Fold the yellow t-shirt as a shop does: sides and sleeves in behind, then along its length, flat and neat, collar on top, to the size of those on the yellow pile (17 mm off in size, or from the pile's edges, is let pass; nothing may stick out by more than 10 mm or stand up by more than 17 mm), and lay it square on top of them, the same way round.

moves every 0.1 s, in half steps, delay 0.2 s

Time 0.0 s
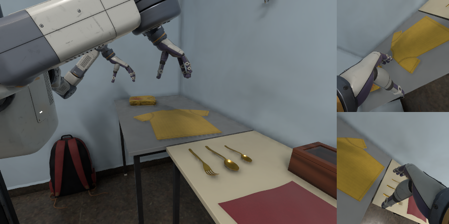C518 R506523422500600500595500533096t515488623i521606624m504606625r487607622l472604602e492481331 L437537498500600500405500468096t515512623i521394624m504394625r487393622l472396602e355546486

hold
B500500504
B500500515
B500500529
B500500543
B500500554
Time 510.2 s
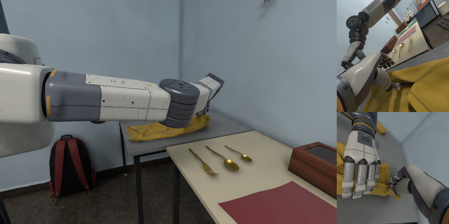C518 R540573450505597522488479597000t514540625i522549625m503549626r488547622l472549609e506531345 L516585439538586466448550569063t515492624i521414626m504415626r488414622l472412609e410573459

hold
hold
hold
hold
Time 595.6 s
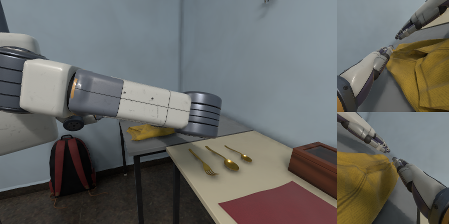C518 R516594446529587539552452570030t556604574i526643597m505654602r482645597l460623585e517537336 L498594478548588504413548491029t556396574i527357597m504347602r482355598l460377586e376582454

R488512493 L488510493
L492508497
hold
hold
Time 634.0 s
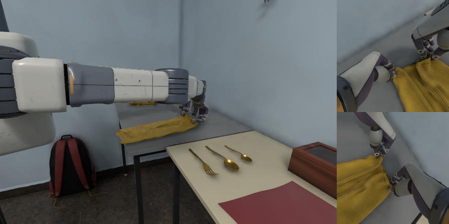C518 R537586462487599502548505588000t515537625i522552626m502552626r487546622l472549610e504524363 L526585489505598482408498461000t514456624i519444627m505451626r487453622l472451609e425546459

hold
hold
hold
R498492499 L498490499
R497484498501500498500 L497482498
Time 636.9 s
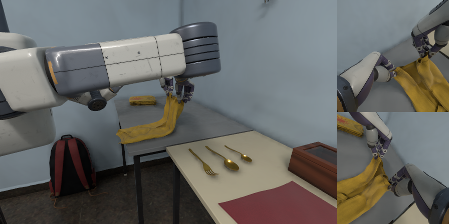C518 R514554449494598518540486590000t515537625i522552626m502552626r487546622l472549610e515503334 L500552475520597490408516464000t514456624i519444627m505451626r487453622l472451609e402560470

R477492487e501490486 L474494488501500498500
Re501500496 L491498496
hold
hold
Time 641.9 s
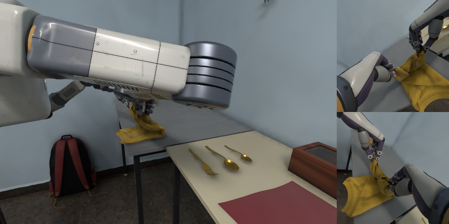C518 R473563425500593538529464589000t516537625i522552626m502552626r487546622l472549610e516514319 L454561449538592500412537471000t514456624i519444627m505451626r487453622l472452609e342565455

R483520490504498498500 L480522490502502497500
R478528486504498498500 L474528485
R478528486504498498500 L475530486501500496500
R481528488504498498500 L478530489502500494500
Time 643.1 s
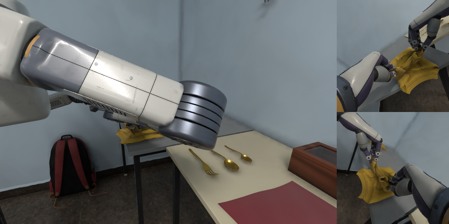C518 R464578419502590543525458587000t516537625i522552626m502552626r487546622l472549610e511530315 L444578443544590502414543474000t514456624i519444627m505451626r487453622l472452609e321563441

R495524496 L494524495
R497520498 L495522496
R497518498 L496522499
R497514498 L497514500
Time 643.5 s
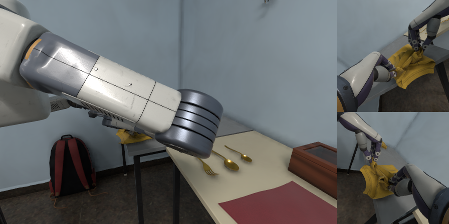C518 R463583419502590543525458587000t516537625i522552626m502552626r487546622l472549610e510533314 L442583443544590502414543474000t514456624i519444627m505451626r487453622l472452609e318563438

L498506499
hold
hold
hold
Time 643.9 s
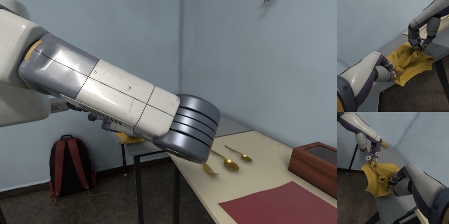C518 R463585419502590543525458587000t516537625i522552626m502552626r487546622l472549610e509535314 L442585442544590502414543474000t514456624i519444627m505451626r487453622l472452609e318563437

hold
hold
R502498501
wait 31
R497502498 L500502500
R494502498 L498504499
R492504497 L497504498
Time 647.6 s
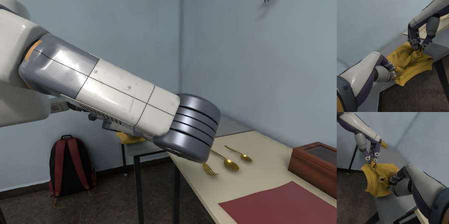C518 R463585419502590543525458587000t516537625i522552626m502552626r487546622l472549610e509535314 L442585442544590502414543474000t514456624i519444627m505451626r487453622l472452609e318563437

R492504497 L497506498
R492506497 L496506499
R492504497 L496506499
R491504496 L496506499
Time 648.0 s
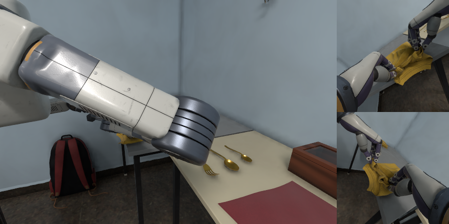C518 R461586418502590543525458587000t516537625i522552626m502552626r487546622l472549610e509535314 L442586442544590502414543474000t514456624i519444627m505451626r487453622l472452609e317563436

R491504496 L497508498
R492504497 L497506498
R494504498 L497504498
hold
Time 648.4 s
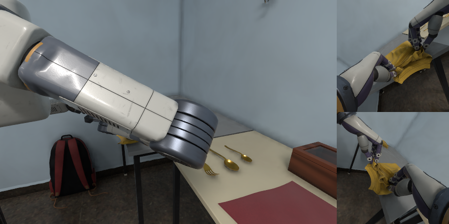C518 R459587417502590543525458587000t516537625i522552626m502552626r487546622l472549610e508537314 L441587442544590502414543474000t514456624i519444627m505451626r487453622l472452609e316563435

hold
hold
R497500498497502500500t503528487i497484493m502492495r500503500l500502500 L498500499500502503500t504475488i500519492m499508495r500498500l500498500
R496500495496504502500t501512495i498497498m502502498r500507500l498509501 L496500499498502506500t502493496i501507497m499497498r499490501l498491501
R495500494496506502500t500493499i499512499m501513499r499517501l499519500 L494500498498502506500t501513500i502493499m499482501r499481500l498479501
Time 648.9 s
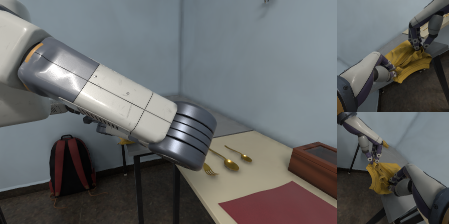C518 R459587417502590543525458587000t516537625i522552626m502552626r487546622l472549610e507538314 L440587441544590502413543474000t514456624i519444627m505451626r487453622l472451609e316562436

R494500495494506501500t499485500i499517499m501518500r500518500l500521500 L492500497498502506500t502520501i503487499m500483500r500480500l500478500
R494500495493508502500t499483500i500517499m500516499r501513500l501514499e501498516 L492500497498504506500t500523501i502485499m500487499l501485499
R496500495492508504500t500489501i500510500m500507500r501508499l501507499 L492500497498504509500t500513500i501491499m500491498r501493499l502494499
R494500495492508504500t500497500i500503500r500505500 L492500497498504509500t500504500i501497500m500495500
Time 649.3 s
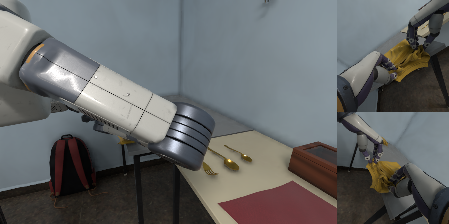C518 R458587416502592540529461587014t515533624i521561625m504563625r487561622l471565610e507538315 L439587441540592501411539475011t515464624i520439626m504438626r487436622l471434611e316561438

R494500495490510503500r500504500 L492498497498504509500r500499500
R492500491490510503500 L490498497498504509500
R490502490492508504500 L488500496497504510500i500501500
R488502489492508504500 L486500495497504510500
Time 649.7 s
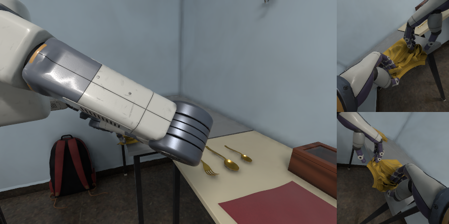C518 R456587414502594534537468587032t515523624i521570625m504570625r488570622l472572609e507539319 L437587440533594498408532477032t515477625i521429626m504430626r487430622l472428610e316558443

R490500487490508503500 L485498494497504508500
R490498487493508502500 L485496494498504506500
R488496489493508502500 L486496495498504506500
R490490493493506502500 L488490496498504506500
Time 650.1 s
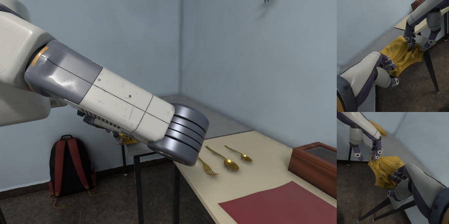C518 R454587411502596527543474587032t515523624i521570625m504570625r488570622l472572609e505541321 L433587439527596495406526479031t515477625i521430626m504430626r487430622l472428610e315555447

R494482495496504502500 L492484497498504506500
R498478496497504500500e506490512 L496478502500506503500
R501476496498502499500e509486512 L498474506502508501500
R503470500500500497500 L500472510503510500500
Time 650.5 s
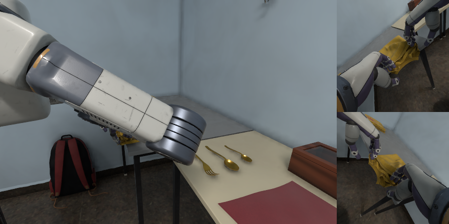C518 R452585410501597524546478586032t515523624i521570625m504570625r488570622l472572609e505541323 L431585438523597493404522482031t515477625i521430626m504430626r487430622l472428610e315553450

R506468499502498497500 L503472512503512500500
R507468500502498497500 L507470518503514500500
R510470500502500497500 L507468523504514498500
R514468501 L511470528504516498500
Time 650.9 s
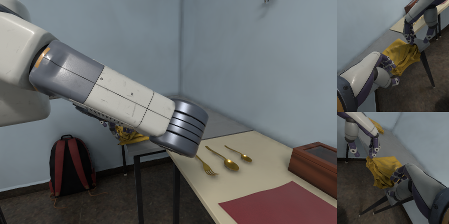C518 R453578409503597525546477586032t515523624i521570625m504570625r488570622l472572609e507538324 L431579440523597494403522490031t515477625i521430626m504430626r487430622l472428610e316546460

R519470502501500496500 L513472532504518498500
R522474501501500496500e514472495 L518474536504518498500
R525476504502500497500 L521476541504518498500
R528480503502498497500 L523478545502518497500
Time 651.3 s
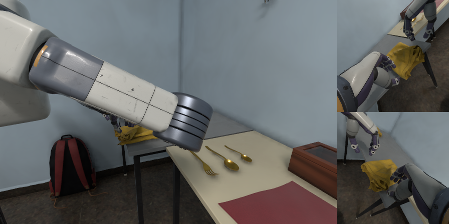C518 R457572409506596526545475585032t515523624i521570625m504570625r488570622l472572609e509533324 L434572447523597494403523503031t515477625i521430626m504430626r487430622l472428610e319535470

R531482506502498494500 L525480549502518497500
R532484504 L529484552504518498500
R534486505502500497500 L530488553504520498500
R535490507504500495500 L530490553504520498500
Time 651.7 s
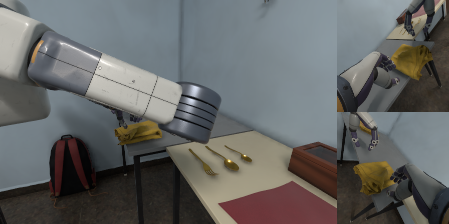C518 R462568410508596527544472585032t515523624i521570625m504570625r488570622l472572609e511529321 L438568455524597493404524515031t515477625i521430626m504430626r487430622l472428610e323530475

R537494508 L531492551504518498500
R534494508502500497500 L531494549504518498500
R534496508501500496500e506482485 L529496547506516499500
R531498509501500496500e508482486 L529496545506516499500
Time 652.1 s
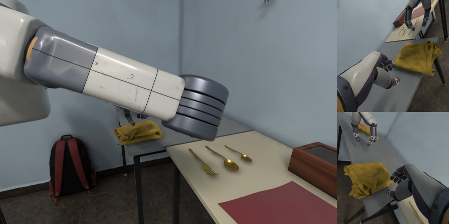C518 R471565412511595529543469585032t515523624i521570625m504570625r488570622l472572609e513525315 L446566468524597493408525531031t515477625i521430626m504430626r487430622l472428610e333534478

R528498509502498497500 L527498541504516498500
R527500508502498497500 L523498535504514498500
R525500507502500497500 L521498531504512498500
R521500506502500497500 L519500527503510500500
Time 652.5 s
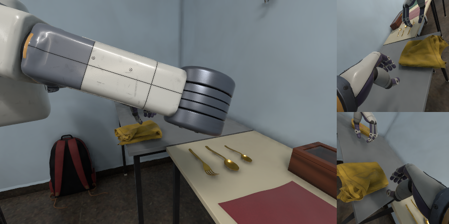C518 R477565414513594530541467585032t515523624i521570625m504570625r488570622l472572609e514522313 L452565477524597493413525543031t515477625i521430626m504430626r487430622l472428610e342538480

R516500505 L516500522501510498500
R510500503 L510500513
hold
hold
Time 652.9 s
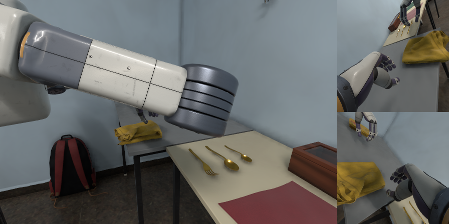C518 R482565415515594531541466585032t515523624i521570625m504570625r488570622l472572609e514522311 L456565483525597493417525550031t515477625i521430626m504430626r487430622l472428610e348540480

hold
hold
hold
Rt515505501i501511501m500505502r500501500
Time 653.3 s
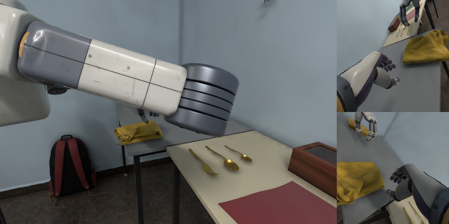C518 R482565415515594531541466585032t515523624i521570625m504570625r488570622l472572609e514522311 L456565483525597493417525550031t515477625i521430626m504430626r487430622l472428610e348540480

Rt540525492i502535497m500523504r499512502l499504500
Rt551545477i504556486m500557496r497539499l495518497
Rt537560461i505558474m500571479r496557488l491535489
Rt503561454i503534480m501552479r496554480l490542480
Rt486541469i502516487m501524484l493532480
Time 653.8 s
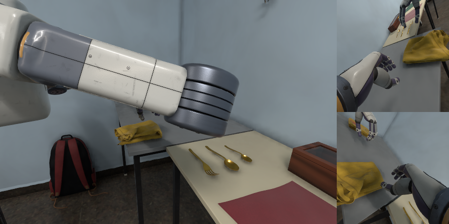C518 R482565415515594531541466585044t562553613i524614619m504610628r486595624l469583608e514522311 L456565483525597493417525550031t515477625i521430626m504430626r487430622l472428610e348540480

Rt488520484i501506493m501510491r499513490
Rt494505497i500506494m500507493r500508492l499506493
Rt498501499r500507493 Li500499500
Rt498501500 Lt515493500i500490501m500495501r500499500
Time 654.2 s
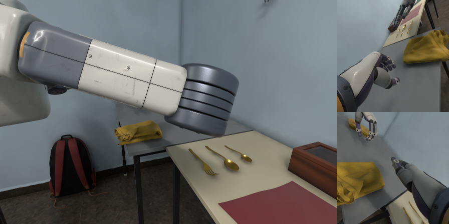C518 R482565415515594531541465585027t557603574i527640600m505650606r483638604l461621587e514522311 L456565483525597493417525550031t515477625i521430626m504430626r487430622l472428610e348540480

Ri500501499 Lt539476492i502465497m500475504r499488502l499496500
Ri501500500 Lt550456477i504440482m500443496r498465500l495485498
Lt537442461i505442474m500429480r496439486l491468491
Rt501499500i500499500 Lt504439454i504462476m501449478r496442476l490460482
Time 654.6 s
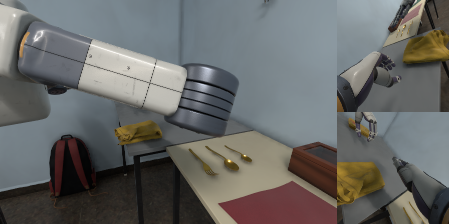C518 R482565415515594531541466585030t556604574i526644597m504653603r483645598l460622585e514522311 L456565483525597493417525550037t542464623i522409626m504415629r487423623l472426610e348540480

Lt489459468m501476484r498466481l493468482
Rt500500501 Lt487480485i501493493m501490491r499487490l497484488
Lt493494496m500493493r500493493l499494494
Lt497498499l499497497
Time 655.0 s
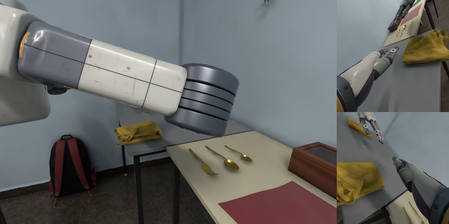C518 R482565415515594531541466585030t556604574i527643597m504653603r483645598l460622585e514522311 L456565483525597493417525550028t560399575i527359600m504353609r483361603l461383592e348540480

R496508502501500498500 Ll499496495
R492516504 Lt499500501m500499499
R488524506503500500500 Ll500500499
R490528507504500498500 Ll500501501
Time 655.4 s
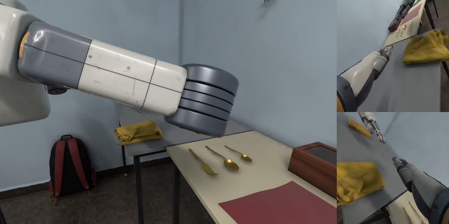C518 R481566415515594532540465584030t556604575i527643597m504653603r483645598l460622585e513523312 L456565483525597493417525550029t556396573i527357597m504347602r483358601l460379587e348540480

R487532508504500498500e492524511 Ll500498497
R484534508504500498500e490526513
R484536508505500496500e489530512 Ll499496495
R484538508505500496500
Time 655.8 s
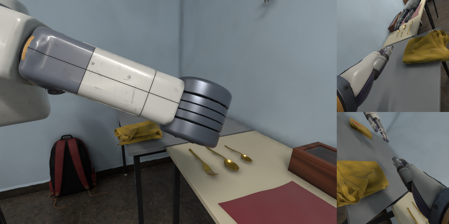C518 R478572417516593534540462583030t556604575i527643597m504653603r483645598l460622585e511529314 L456565483525597493417525550029t556396574i527357597m504347602r483358601l461381590e348539480

R484538508504500498500
R483538510504500498500
R483538510507500498500
R484538508 Ll500501501
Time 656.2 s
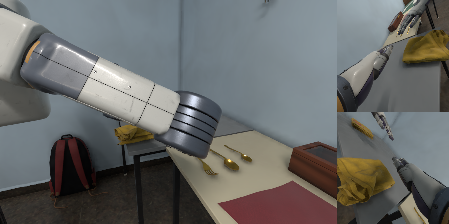C518 R475580419518591537539459582030t556604575i527643597m504653603r483645598l460622585e508536316 L456565483525597493417525550029t556396574i527357597m504347602r483358601l460379588e348540480

R484536508504500498500e486526512 Ll500498497
R484534508504500498500e486524512
R485532506504500498500e486524509
R487530508504500498500e485522506
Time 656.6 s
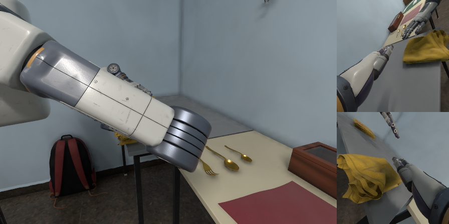C518 R471588421520589540539455581030t556604575i527643597m504653602r483645598l460622585e505542318 L456565483525597493417525550029t556396574i527357597m504347602r483358601l461380589e348540480

R490524507504500498500e488518506
R490522503
R492524501
R492526501
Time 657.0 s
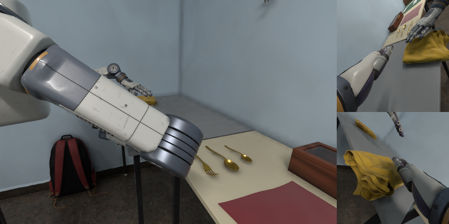C518 R469594422521588543538452579030t556604575i527643597m504653602r483645598l460622585e502546319 L456565483525597493417525550029t556396574i527357597m504347602r483358601l461379588e348540480

R492524501
R488522499
R487520498
R486518499
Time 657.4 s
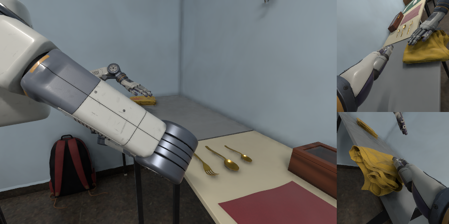C518 R467599423521588543538452579030t556604575i527643597m504653602r483645598l460622585e500550320 L456565483525597493417525550029t556396574i527357597m504347602r483358601l461379588e348540480

R486516499
R487514500e493508510
R487514500e493508510
R487512500e492510507
